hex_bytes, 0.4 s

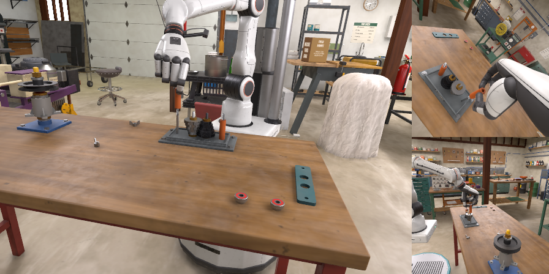R -84 180 868, -6 100 -4, 14 -4 -99, 4, tips 25 48 154, 26 82 157, 9 64 89, -14 61 79, -31 59 72. Base. Camera 334, 2 35 94, 100 -5 0

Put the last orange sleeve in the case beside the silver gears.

81D7F09BE800800800FFF800800800800800800800800800800800800800800800800800800
